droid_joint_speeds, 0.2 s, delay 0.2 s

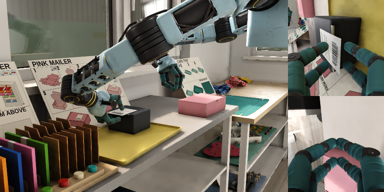R joints 68 19 -78 61 90 -106 44, 457 -120 140, -50 1 -86, 86 -1 -50, 0, tips 18 -6 131, 19 7 131, -19 9 130, -19 -4 130. L joints 53 39 -75 45 140 -73 -111, 529 198 85, -1 -87 -50, 1 50 -87, 24, tips 18 20 131, 19 -20 131, -19 -19 131, -19 20 131. Torso joints 742. Base. Camera -138 1003 344, 55 -81 -19, -83 -56 0

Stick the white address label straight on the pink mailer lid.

[0.00, 0.00, 0.00, 0.00, 0.00, 0.00, 0.00, 1.00, 0.000, 0.000, 0.000, 0.000, 0.000, 0.000, 0.000, 0.000, 0.000, 0.000, 0.000, 0.000, 0.00, 0.00, 0.00, 0.01, 0.00, 0.01, 0.00, 0.89, 0.000, -0.027, 0.002, 0.000, 0.028, -0.001, 0.000, 0.024, 0.000, 0.000, -0.024, -0.001, 0.000, 0.000, 0.000, 0.00]
